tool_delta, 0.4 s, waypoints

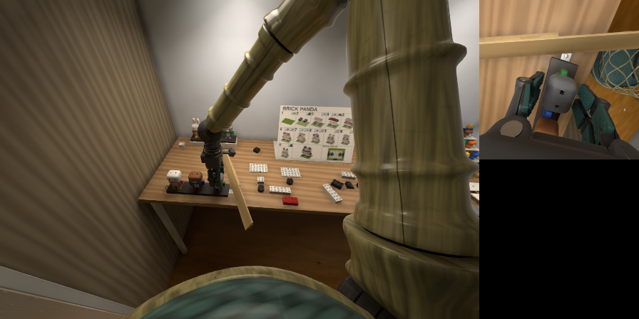R -100 520 475, 0 100 0, -7 0 -100, 62. Base. Head -16 41. Camera 1377, 0 66 75, 100 0 0

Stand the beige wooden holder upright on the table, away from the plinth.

R505497466499500502500 B500500500 E501500
